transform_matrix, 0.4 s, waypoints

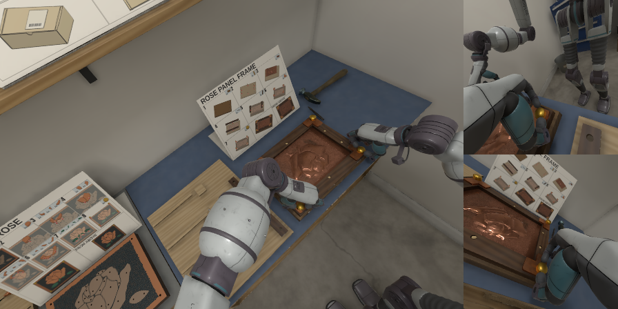R 527 -221 845, 5 -2 -100, 100 1 5, 15, tips 24 33 132, 26 81 135, 9 56 79. L 487 103 846, -3 -3 -100, 55 84 -4, 14, tips 25 -33 133, 26 -81 135, 9 -55 79. Base. Camera 341 328 1607, 52 -16 -84, -52 -84 -16
right matrix: -0.006 0.999 0.051 0.527 1.000 0.007 -0.016 -0.221 -0.016 0.051 -0.999 0.845; gripper: 0.015; thumb: 0.024 0.033 0.132; index: 0.026 0.081 0.135; middle: 0.009 0.056 0.079
left matrix: -0.836 0.548 -0.027 0.487 0.549 0.836 -0.027 0.103 0.008 -0.037 -0.999 0.846; gripper: 0.014; thumb: 0.025 -0.033 0.133; index: 0.026 -0.081 0.135; middle: 0.009 -0.055 0.079
base: 0.000 0.000 0.000

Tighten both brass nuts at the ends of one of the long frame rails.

right matrix: -0.625 0.779 0.044 0.529 0.780 0.625 0.035 -0.220 0.000 0.056 -0.998 0.846; gripper: 0.014; thumb: 0.024 0.034 0.133; middle: 0.009 0.054 0.089
left matrix: -0.996 -0.088 0.008 0.488 -0.089 0.995 -0.052 0.106 -0.003 -0.052 -0.999 0.846; index: 0.025 -0.082 0.135; middle: 0.009 -0.055 0.087
